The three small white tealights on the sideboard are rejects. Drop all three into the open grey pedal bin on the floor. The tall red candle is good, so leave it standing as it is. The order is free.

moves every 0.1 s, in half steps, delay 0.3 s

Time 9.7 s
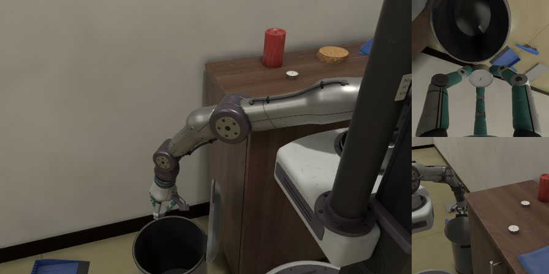C536 R463696425481598507406484470032t500478623i520512623m480512623e514601406

R504546501e502550501
R502544501e500548500
R502542501e500544500
R502538501e498538501
R502530501e496528501
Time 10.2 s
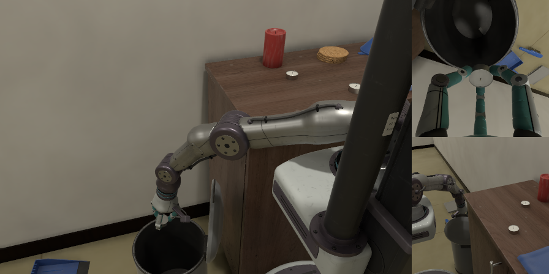C536 R464708425481598507406484470032t500478623i520512623m480512623e514613406

R502520501e498522501
R502512501e500516500
R502506499
hold
hold
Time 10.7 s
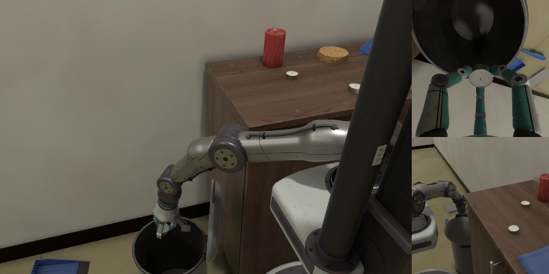C536 R463718425481598507406484470032t500478623i520512623m480512623e514622407

hold
R502498501t500509497i489494496m510494496
R502496501t500503499i497498499m503498499
Rt500499500i501501500m499501500
R502492501t500497500i503502500m497502500
R502480501t500494500i504503500m496502500
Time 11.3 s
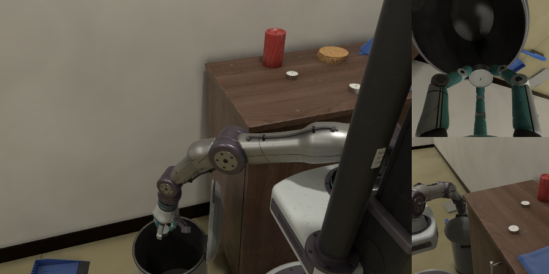C536 R463718425481598507406484470033t500478623i520512623m479512623e514623406

R504464501t500482499i514508499m486508499
R504446501t500485500i512507500m488507500
R504428501t500490500i509505500m491505500
R506412502m497502500
R508400502499500498500
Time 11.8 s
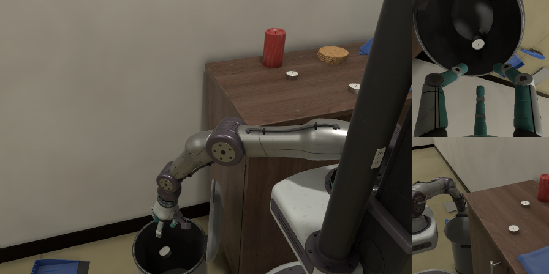C536 R464713425481598507406484470054t500466623i529517623m471517623e512617407

R510392503
R513390504
R515390504499500498500
R517390507499500496500
R521390508
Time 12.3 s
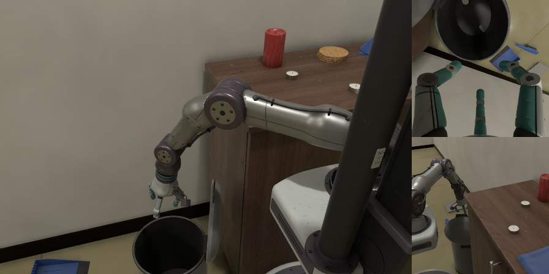C536 R465688426481598507406484470066t500460623i534520623m466520623e512592408

R526390510499500496500
R530392513
R532394513499500496500
R537396515499500496500
R543398516499500496500
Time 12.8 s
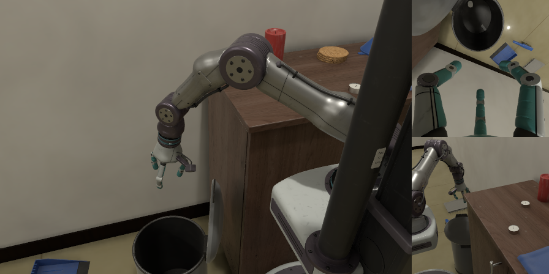C536 R470659428484598507406486470066t500460623i534520623m466520623e520568406

R548400520499500496500
R556404522498500493500
R562408524
R570414526499500496500
R577422530500502494500
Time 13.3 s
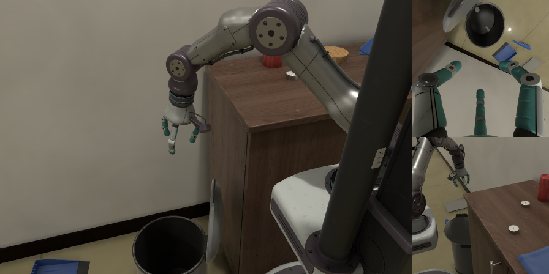C536 R481632431487599507405489470066t500460623i534520623m466520623e533551405

R582430534498502493500
R588438535498500493500
R593446537
R599456539499500496500
R603466540498500493500
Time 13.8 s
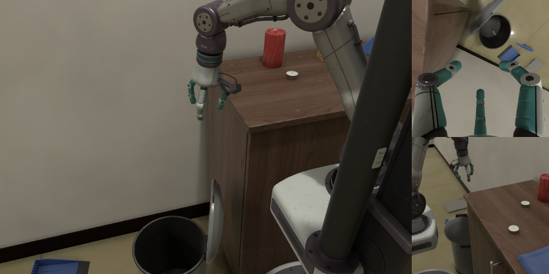C536 R499611438491599506405493471066t500460623i534520623m466520623e549539403

R606476543498500493500
R608484543497500495500
R608492543497500495500
R608496543497500495500
R611498542
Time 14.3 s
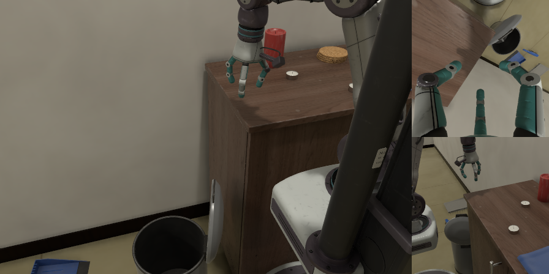C536 R525602447496600506405497470066t500460623i534520623m466520623e563533401

R611500542497502497500
R611500542497502497500
R608500543
R609500541498500499500
R611500542498500499500
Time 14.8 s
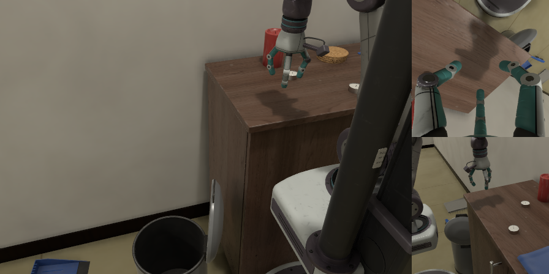C536 R553601458499600503404500471066t500460623i534520623m466520623e572532402

R611500542498500499500
R609500541498500499500
R607504541
R606508538500500500500
R596512534
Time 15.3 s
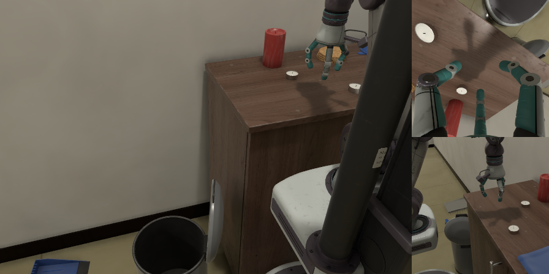C536 R580601468500600501404500471066t500460623i534520623m466520623e579534409

R583518530500500500500
R560526523
R539530515
R519520507
hold
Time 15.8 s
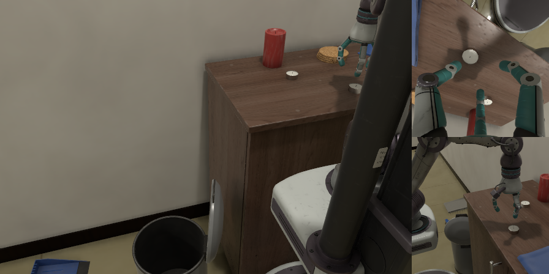C536 R604605476500600500404500471066t500460623i534520623m466520623e589540420

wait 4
R500500500
hold
hold
R501514502t500505500i496497500m504497500
R502530507
R502540507t500505500
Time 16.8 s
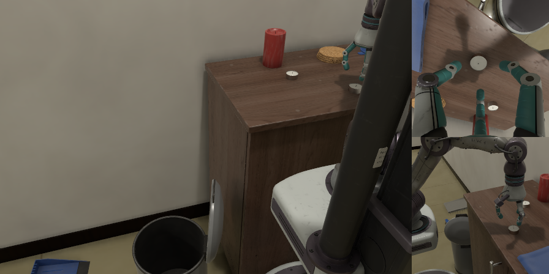C536 R608608478500600500404500471066t500460623i534520623m466520623e592543423

R501542502t500505500i496497500m504497500
R502538501t500505500i495497500m504497500
R502532501t500505500m504497500
R502526501t500506500i495497500m504497500
R500518500t500506500i495497500m505497500
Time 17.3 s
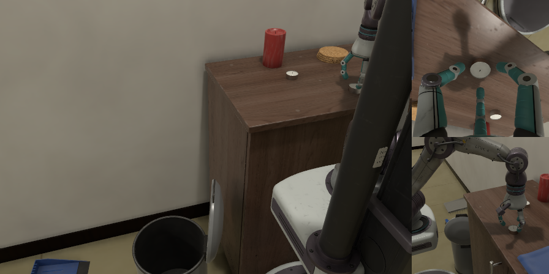C536 R608617479500600500404500471054t500467623i530517623m470517623e593544425

R500510500t500506500i495497500
Rt500506500i495497500m505497500
Rt500506500i495497500m505497500
R501498498t500506500i495497500
Rt500503499i496498499m503498499
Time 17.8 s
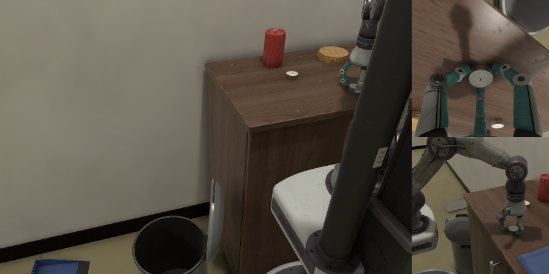C536 R608622479500600500404500471039t500475623i523513623m477514623e593546427

Rt500507497i490495496m509495496
Rt500511495i485491493m515491493
Rt500512494i485491492m515491493
R500496500t500512495
R498482499
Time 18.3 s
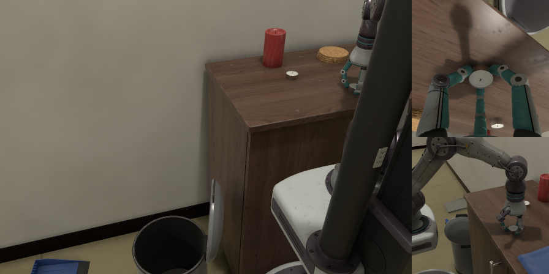C536 R608622479500600500404500471033t500478624i520512624m479512623e593546427

R495466496
R484450491
R468438487
R444440478
R421450469
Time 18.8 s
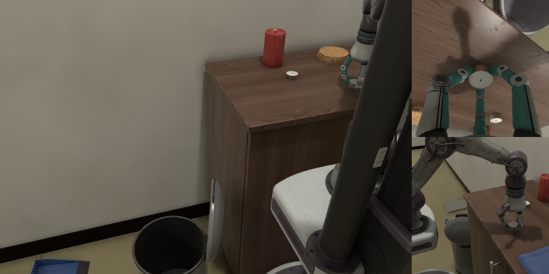C536 R607617479500600500404500471032t500479623i520511623m479512623e593545426

R405466463502500501500
R397480460
R395492460502500501500
R393498459
R393500459501500502500
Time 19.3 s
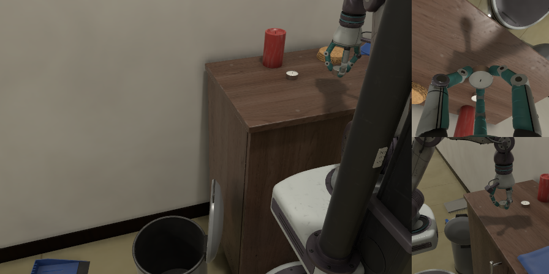C536 R588604472500600502404501471032t500479623i520511623m479512623e584537416

R393500459
R393500459501500502500
R391500459501500502500
R391500459503500503500
R391502459503500505500
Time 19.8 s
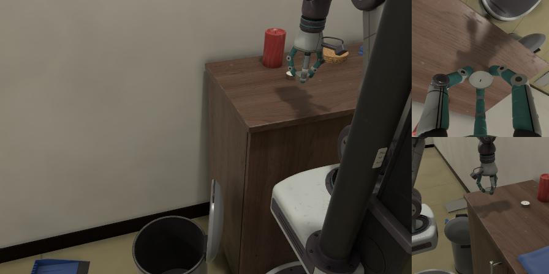C536 R560603461499600503404500471032t500479623i520511623m479512623e575533406

R391502459503500505500i486493494
R391504459501500504500
R392512457501500504500
R392520457500500506500
R393528459502500507500
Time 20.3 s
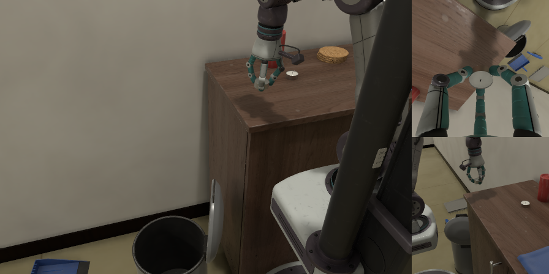C536 R532604451496600505404498471032t500479623i520511623m479512623e567533402

R397536460502500507500
R401548461500500506500
R405558463500500506500
R412568465500500506500
R420576467500498506500
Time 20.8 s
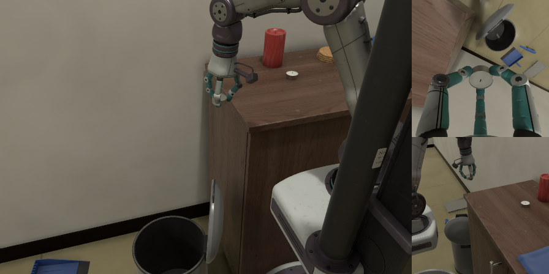C536 R505611441493600506404495471032t500479623i520511623m479512623e554537403

R427584471500498506500i486493494m515491493
R433590473500500506500i486493494
R442596477500500506500i486493494
R450602479500500506500i486493494
R455604481500500506500i486494494
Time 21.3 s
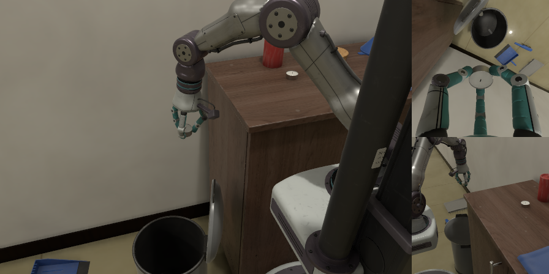C536 R483630433489599506405491470032t500479623i520511623m479512623e537547405

R461608485500500506500i486494494
R468610487500500506500i486494494
R474612490i486494494
R477612492501500504500i486494494
R479614492i486494494m515491493
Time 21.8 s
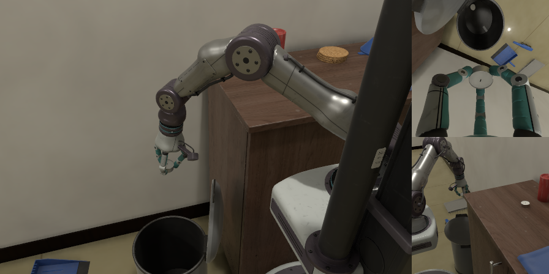C536 R471657428485599506405488470032t500479623i520511623m479512623e523563406

R485614494501500504500i486494494m515491493
R489614495501500504500i486494494m515491493
R493614496i486494494m515491493
R494612498501500504500i486494494m515491493
R496602499i486494494m515491493
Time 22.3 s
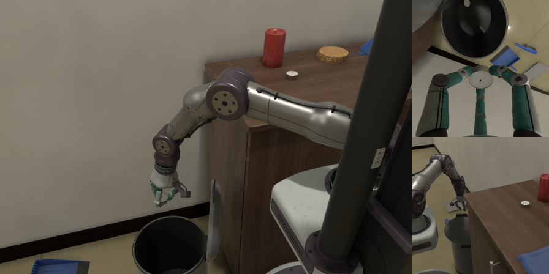C536 R465687426483598507406486471032t500479623i520511623m479512623e513587408

R498590499i486494495m515491493
R502572501i486494495m515491493
R504552501i485494495m515491493
R502528501i485494494m515491493
Ri485494494m515491493
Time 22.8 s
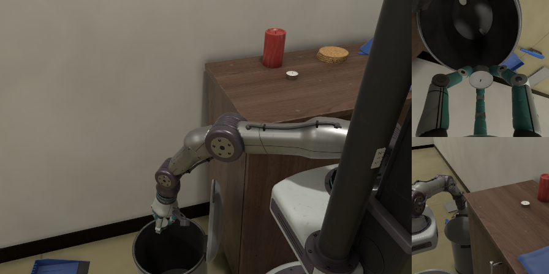C536 R463713425482598507406485471032t500479623i520511623m479512623e512614407

Ri485494494m515491493
Ri485494494m515491493
Rt500508497i489495496m512493495
Rt500503499i496498499m504497499
Rt500499500i501501500m499501500
R502496501t500497500i503502500m497502500
R502490501t500495500i504502500m496502500
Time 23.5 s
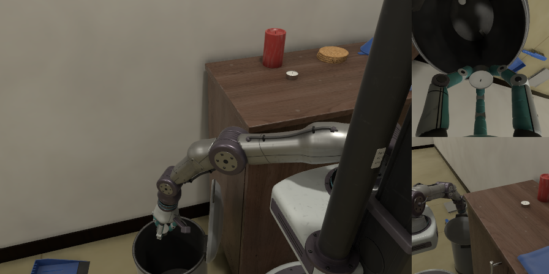C536 R463719425481598507406484470033t500479623i520512623m479512623e514623406

R502478501t500482499i514508499m486508499
R504462501t500484500i512507500m489506500
R504442501t500489500
R504426501
R506408502501498498500
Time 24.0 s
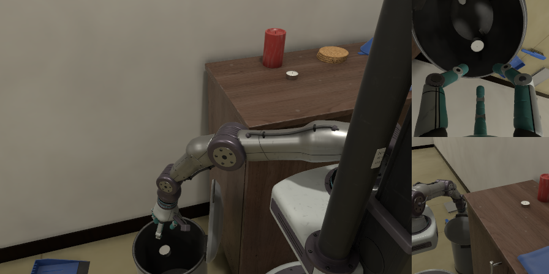C536 R463716425481598507406484470053t500467623i528516623m470517623e513620407

R509394505
R510388507499500498500
R512386508499500496500
R514386510
R518386511499498496500
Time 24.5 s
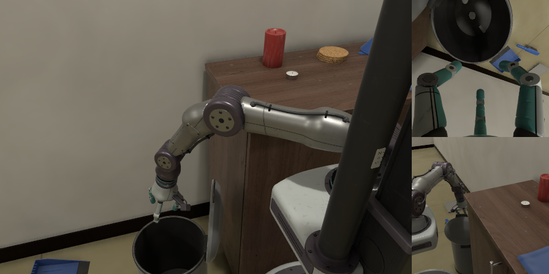C536 R464693426481598507406484470066t500461623i534520623m465520623e511597408

R521386514499498496500
R524386517499498496500
R529388521499498496500
R533392524499498496500
R537394529499498496500
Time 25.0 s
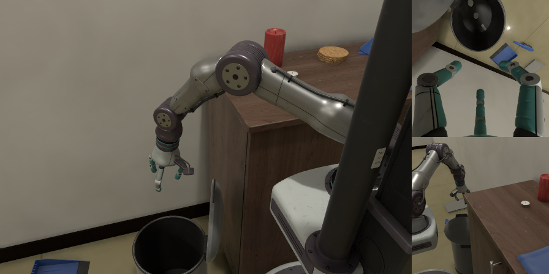C536 R468663429484598507406487469066t500460623i534520623m465520623e518572407

R543396533500498494500
R550400537500498494500
R555404541500498494500
R560410546500498494500
R565416550500498494500
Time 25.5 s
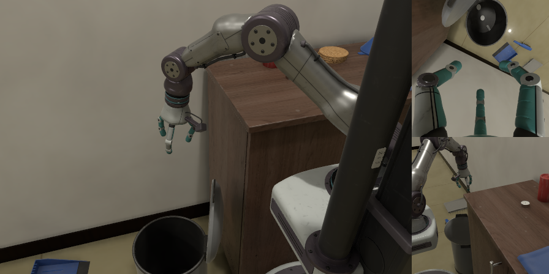C536 R477635435487599507406490467066t500460623i534520623m465520623e530555407

R572426554500498494500
R579434560500498494500
R584444563500498494500
R587452566499498496500
R591462567499498496500
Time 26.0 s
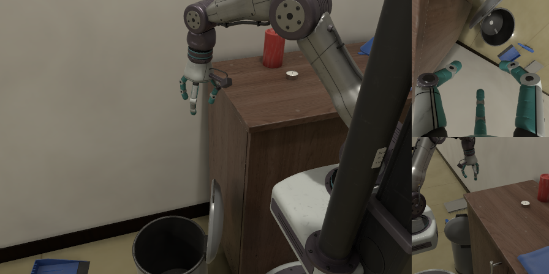C536 R494613448492599506407495465066t500460623i534520623m465520623e543545409

R592470570497498495500
R596480571497498495500
R596488571499498496500
R598494572499498498500
R598498572499498498500
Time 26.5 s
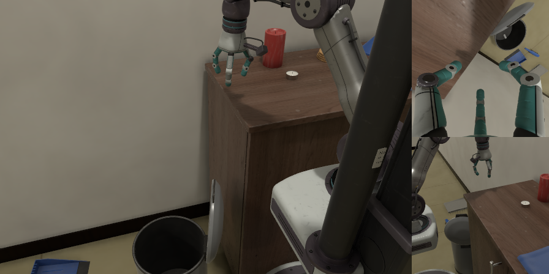C536 R516602464496600505407498463066t500460623i534520623m465520623e553542415

R598500573499498498500
R596502571
R596504571499500498500
R595506568
R586512562
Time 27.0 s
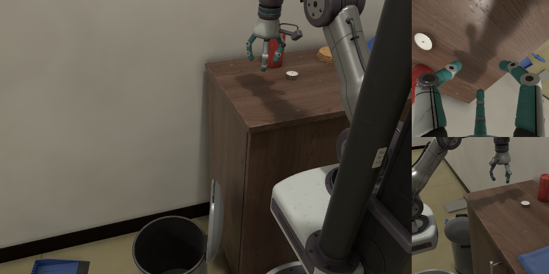C536 R541601483499600504408500461066t500460623i534520623m465520623e562546425

R574518554500500500500
R555526541
R537530525500500500500
R520520512
hold
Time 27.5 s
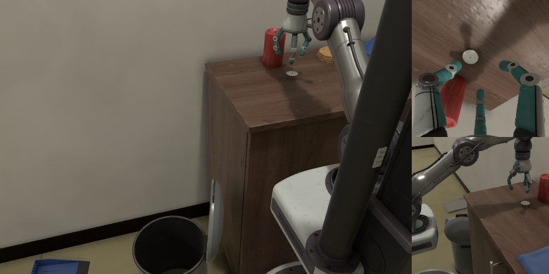C536 R562604498500600502408501461066t500460623i534520623m465520623e570559440

hold
hold
R502520501t500505500i496497500m504497500
R503540505498500499500
R503548505t500505500
R501546502498500499500t500505500i495497500m504497500
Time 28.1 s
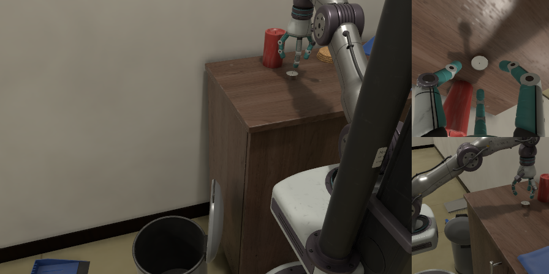C536 R565608501500600502408501461066t500460623i534520623m465520623e573563443

R500536500498500499500t500505500i495497500m505497500
R500526500t500505500i495497500
R502514499t500505500i495497500m505497500
R502504499500500500500t500505500i495497500m505497500
Rt500505500i495497500m505497500
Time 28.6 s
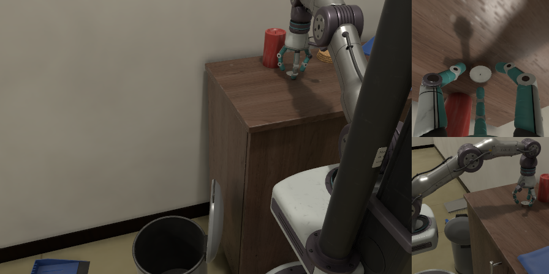C536 R566619502500600500408500461052t500468623i528516624m471517623e573564444

Rt500505500i495497500m505497500
Rt500505500i495497500m505497500
Rt500505500i497498500m505497500
Rt500503499i496497498m504498498
Rt500507497i490494495m510494495
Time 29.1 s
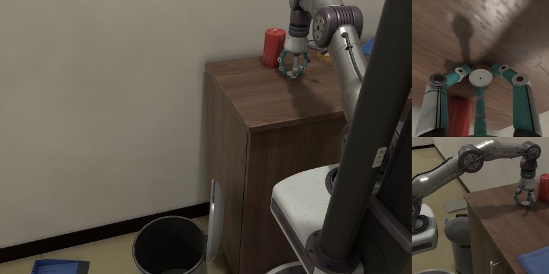C536 R566621502500600500408500461037t500475623i522512624m478513623e573565444

Rt500511495i485491493m515491493
Rt500512495i484491493m516491493
hold
hold
R502498499
